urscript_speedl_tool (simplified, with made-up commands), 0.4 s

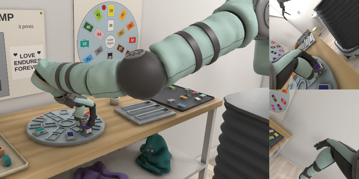R 435 89 1299, 0 100 0, -55 0 84, 81, tips 13 -10 103, 18 89 104, 3 90 105. L -125 362 730, 3 100 3, -66 5 -75, 14, tips 13 -26 104, 18 -52 105, 3 -52 105. Base. Camera 1199, 2 31 95, 100 -5 0

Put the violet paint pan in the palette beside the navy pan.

right: speedl(in_tool([0.000, 0.000, 0.000, 0.00, 0.00, 0.00]), a=5)
right: rq_move(0)
right: set_thumb([0.000, 0.000, 0.000])
right: set_index([0.000, 0.000, 0.000])
right: set_middle([0.000, 0.000, 0.000])
left: speedl(in_tool([0.001, 0.002, 0.007, 0.00, 0.01, 0.02]), a=5)
left: rq_move(254)
left: set_thumb([0.000, 0.000, 0.000])
left: set_index([0.000, 0.000, 0.000])
left: set_middle([0.000, 0.000, 0.000])
set_base([0.000, 0.000, 0.000])
